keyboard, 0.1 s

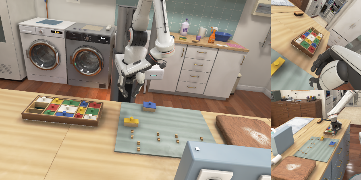R 31 482 839, -1 100 -2, -100 -1 0, 18, tips 21 47 177, 33 86 178, 9 86 178, -14 57 94, -30 55 85. Base. Camera 579, 6 48 88, 99 -12 0

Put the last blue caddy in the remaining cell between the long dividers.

> d21 f1 w3 x1
